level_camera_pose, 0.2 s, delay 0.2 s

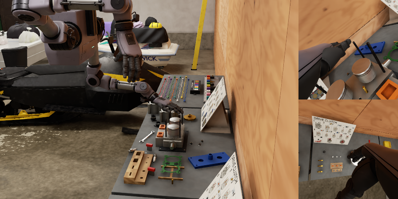R -91 301 1191, -36 89 29, 61 46 -64, 96, tips 15 -12 123, 26 105 124, 5 106 125, -16 106 122, -40 102 103. L 93 797 1910, 27 94 -22, -82 34 45, 28, tips 60 -101 76, 30 -140 101, 5 -148 108, -19 -137 105, -43 -115 92. Base. Camera 1753, -1 33 94, 100 2 0
R477575548464589529561546436096t500500500i500500500m500500500r500500500l500500500 L523699727527594478418534545028t500500500i500500500m500500500r500500500l500500500 B500500500

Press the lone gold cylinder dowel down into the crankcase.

L523699727527594478418534545000t475543510i491585526m500600479r508592483l514566493
